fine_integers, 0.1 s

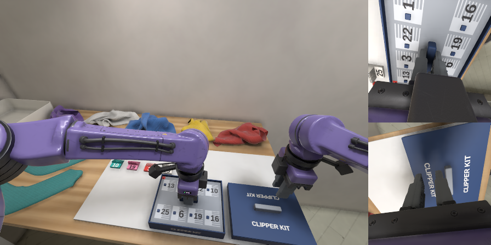R 380 -300 92, 0 0 -100, -98 20 0, 23. L 391 -36 56, 0 0 -100, -98 19 0, 13. Base. Camera 137 -6 521, 80 -5 -59, -6 -100 0
37988,-29985,9188,19906,-24263,-31,2258,39138,-3621,5597,19952,-24243,-9,1338,0,0,0

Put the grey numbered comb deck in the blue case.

38013,-29959,9181,19905,-24262,-32,2258,39149,-3630,5584,19944,-24238,-5,2838,-1,1,-3
